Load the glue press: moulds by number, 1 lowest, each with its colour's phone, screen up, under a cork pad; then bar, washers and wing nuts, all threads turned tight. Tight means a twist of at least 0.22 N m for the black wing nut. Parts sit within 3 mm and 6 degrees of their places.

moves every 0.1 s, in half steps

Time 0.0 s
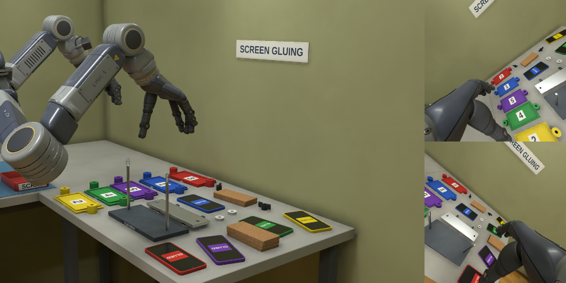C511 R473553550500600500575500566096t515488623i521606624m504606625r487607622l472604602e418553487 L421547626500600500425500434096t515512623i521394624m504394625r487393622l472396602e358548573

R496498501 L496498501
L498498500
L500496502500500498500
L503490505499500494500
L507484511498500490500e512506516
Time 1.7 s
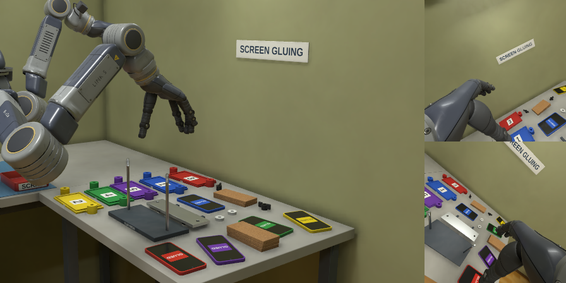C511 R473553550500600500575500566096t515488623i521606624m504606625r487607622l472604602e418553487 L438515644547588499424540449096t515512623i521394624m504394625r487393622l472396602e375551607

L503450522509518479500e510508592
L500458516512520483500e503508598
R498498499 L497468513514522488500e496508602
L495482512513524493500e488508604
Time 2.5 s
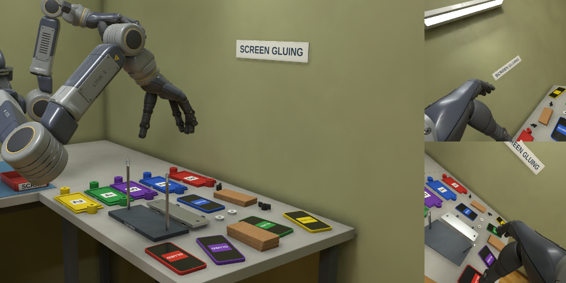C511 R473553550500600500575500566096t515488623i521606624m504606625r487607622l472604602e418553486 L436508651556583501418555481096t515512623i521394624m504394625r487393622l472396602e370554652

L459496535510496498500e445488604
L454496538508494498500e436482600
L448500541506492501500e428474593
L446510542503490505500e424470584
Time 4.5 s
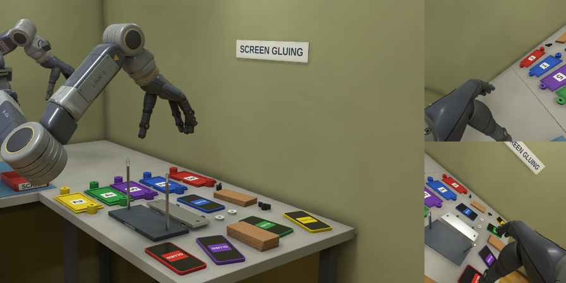C511 R473553550500600500575500566096t515488623i521606624m504606625r487607622l472604602e418553486 L379551686503600502423503436096t515512623i521394624m504394625r487393622l472396602e290530696

L477514506495492505500e479494497
L482510502497496505500e487494497
Le496496499
hold
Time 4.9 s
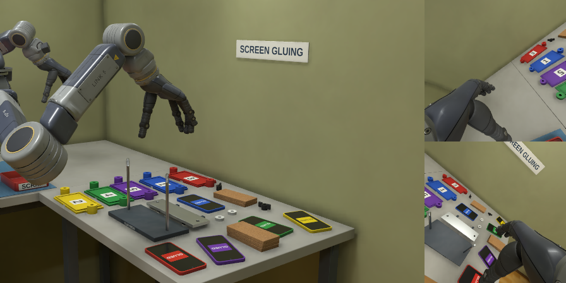C511 R473553550500600500575500566096t515488623i521606624m504606625r487607622l472604602e418553486 L376553687500600500425500434096t515512623i521394624m504394625r487393622l472396602e287529695

hold
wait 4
L496498499
hold
hold
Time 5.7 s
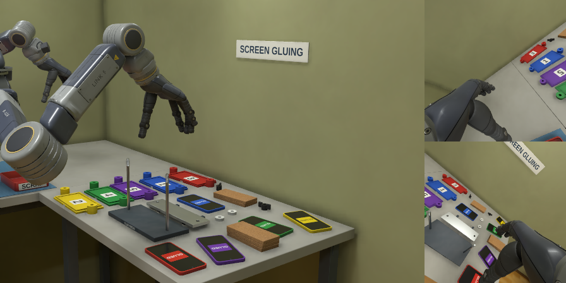C511 R473553550500600500575500566096t515488623i521606624m504606625r487607622l472604602e418553486 L376553687500600500425500434096t515512623i521394624m504394625r487393622l472396602e287529695

hold
B500497499
B501488498
B502475497
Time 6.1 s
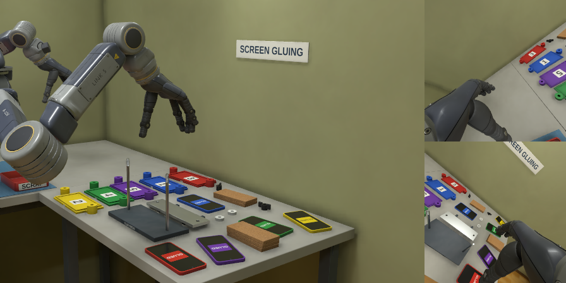C511 R474552548500600500575500566096t515488623i521606624m504606625r487607622l472604602e419553485 L378553685500600500425500434096t515512623i521394624m504394625r487393622l472396602e288529694

B503463495
B503453493
B503446491
B503442491
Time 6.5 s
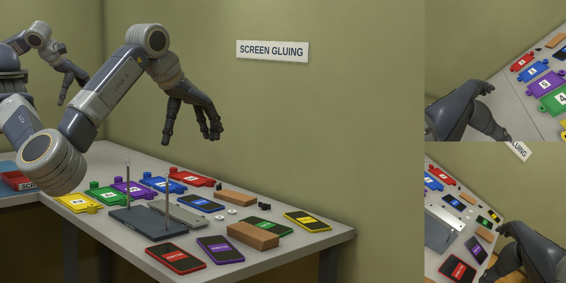C511 R490553528500600500577500564096t515488623i521606624m504606625r487607622l472604602e431553469 L397553668500600500423500436096t515512623i521394624m504394625r487393622l472396602e305529681

B504441491
B504442491
B503445491
B503451492
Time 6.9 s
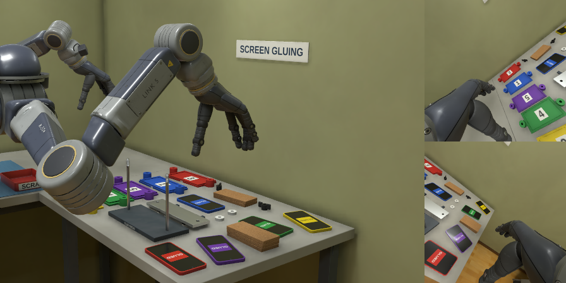C511 R506553506500600500579500562096t515488623i521606624m504606625r487607622l472604602e446553448 L417553648500600500421500438096t515512623i521394624m504394625r487393622l472396602e325529663

B503459494
B502469496
B501481497
hold
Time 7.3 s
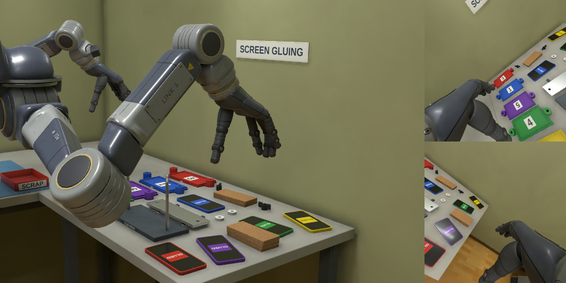C511 R514553495500600500579500561096t515488623i521606624m504606625r487607622l472604602e455553436 L426553638499600501421500439096t515512623i521394624m504394625r487393622l472396602e336529653

hold
hold
hold
hold
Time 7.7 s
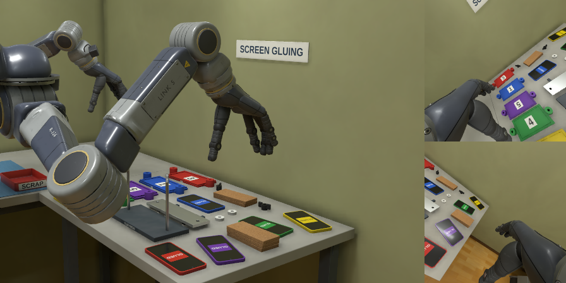C511 R513553496500600500579500561096t515488623i521606624m504606625r487607622l472604602e454553436 L425553639500600500421500439096t515512623i521394624m504394625r487393622l472396602e337529653

hold
hold
hold
hold
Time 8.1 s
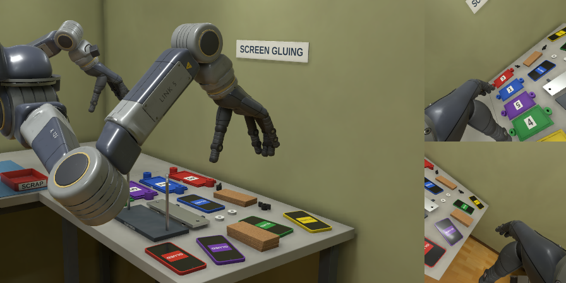C511 R513553496500600500579500561096t515488623i521606624m504606625r487607622l472604602e454553436 L426553639500600500421500439096t515512623i521394624m504394625r487393622l472396602e337529653

R498492500 L498494500
R498480499e502480501 L498480499e502482500
R498464499e502464500 L498462499e500464500
R498452499e504456501 L498452499e502458500
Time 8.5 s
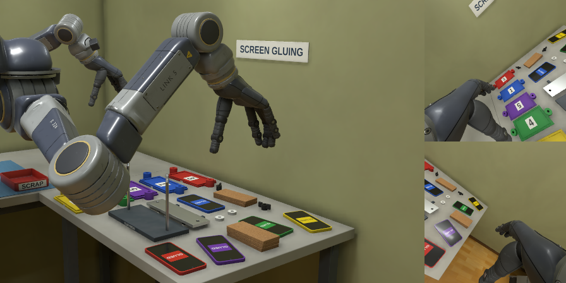C511 R513547496500600500579500561096t515488623i521606624m504606625r487607622l472604602e455549436 L426547638500600500421500439096t515512623i521394624m504394625r487393622l472396602e337525653

R496458499e504462501 L496458501e502464501
R496466501e502466501 L498466500e502468501
R498472500e500470502 L498472500e500470500
R498482500e496478501 L498482499e498476500
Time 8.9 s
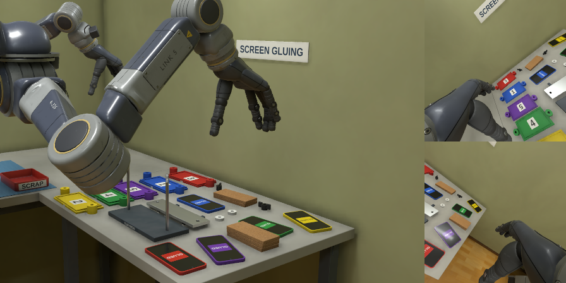C511 R513540496500600500579500561096t515488623i521606624m504606625r487607622l472604602e455541436 L426540639500600500421500439096t515512623i521394624m504394625r487393622l472396602e337517653

hold
R498498499
L498500500
hold
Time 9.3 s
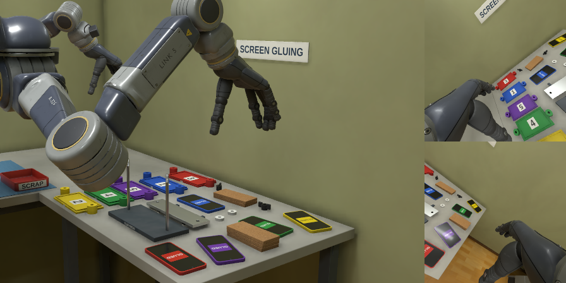C511 R513540496500600500579500561096t515488623i521606624m504606625r487607622l472604602e454540436 L426540639500600500421500439096t515512623i521394624m504394625r487393622l472396602e337516653

hold
hold
Li501500500r500513502l500503502
Li502500500m501500500r500540494l502524507
Lm502500500r502561468l506556494
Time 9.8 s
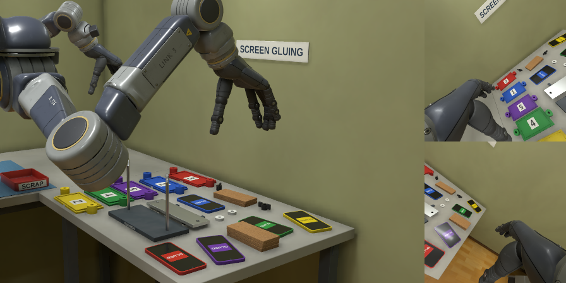C511 R513540496500600500579500561096t515488623i521606624m504606625r487607622l472604602e454540436 L426540639500600500421500439096t515512623i522395624m504394625r487409623l472402606e337516653

Li502500500r503552450l507561465
Lr502525454l504539454
Lr501505474l502511464
Ll500500488
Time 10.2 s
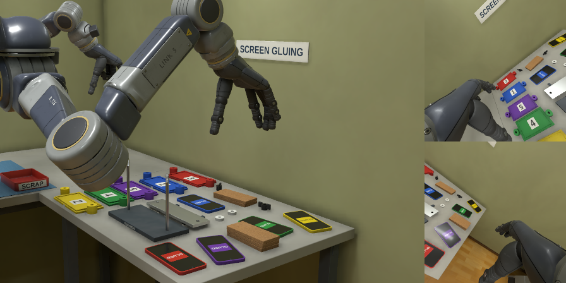C511 R513540496500600500579500561096t515488623i521606624m504606625r487607622l472604602e454540436 L426540639500600500421500439096t515512623i524395624m506394625r490460570l478462565e337516653

Ll501500497
Lr500500498l501500498
Ri501500500r500487501l500497502
Ri502500500m501500500r500460494l502476507
Rm502500500r502439468l506444494
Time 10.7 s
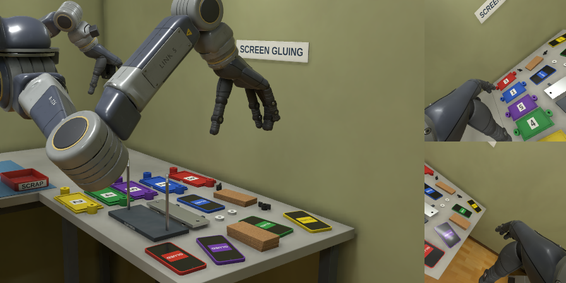C511 R513540496500600500579500561096t515488623i522605624m504606625r487591622l472598606e454540436 L426540639500600500421500439096t515512623i524395624m506394625r490460566l479462561e337516653

Ri502500500m502500500r503448451l507439465 Ll500499499
Rr502475452l504461454
Rr501495473l502489464
Rl500500488
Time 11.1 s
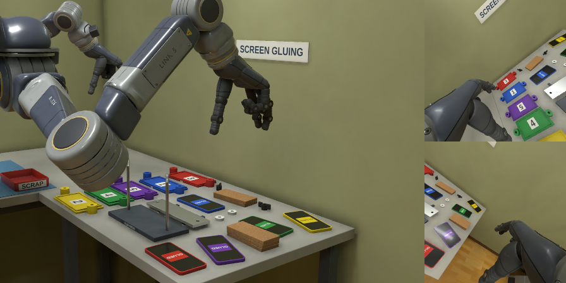C511 R513540496500600500579500561096t515488623i524605624m506606625r490540569l478538565e454540436 L426540639500600500421500439096t515512623i524395624m506394625r490460566l479461560e337516653

Rt500501501i500497501m500498500l501501494 Lt500498501i500503501m500502500
R494506516t500510501i500487501m500490500 L499506504t500490501i500513501m500510500
R488514536502502501500t500511501i500486501m500488500 L503514512498500499500t500489501i500515501m500512500
R484522561505504503500t500515501i500488500m500488500 L507524521495500497500t500487501i500512500m500512500
